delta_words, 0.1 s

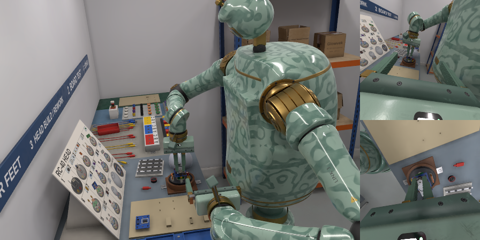R -42 624 1070, -1 100 -1, -100 -1 0, 14. L 48 509 790, -13 1 99, 99 0 13, 110. Base. Camera 718, -3 37 93, 100 7 0

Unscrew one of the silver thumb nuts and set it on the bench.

R down 1 away 1 ccw 30 close 3 L right 0 tipaway 0 B500500500
